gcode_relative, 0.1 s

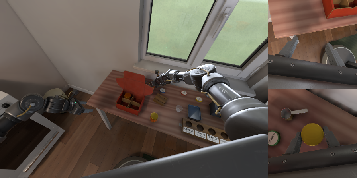R 733 -306 57, 56 13 -82, 23 -97 0, 55. L 531 226 157, 33 -48 -82, -82 -57 0, 74. Base. Camera 126 -15 764, 63 -12 -77, -19 -98 0

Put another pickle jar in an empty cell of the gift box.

T1 G91 G1 X-0.2 Y-1.0 Z15.0 A0.0 B0.0 C0.0 S49.5
